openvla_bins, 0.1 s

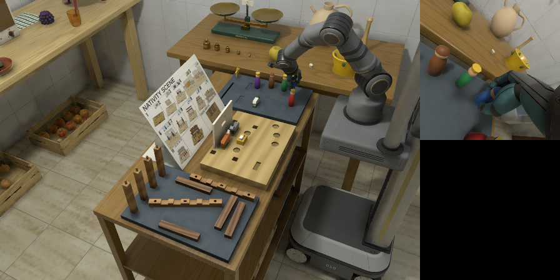R 381 -254 1698, 4 74 67, 70 -50 51, 23, tips 13 21 104, 18 58 106, 3 55 106. Base. Camera 1052, -5 -74 -67

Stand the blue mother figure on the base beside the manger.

118 124 116 127 111 113 25 128 128 128 128 128 128 128 128 128 128 128 128
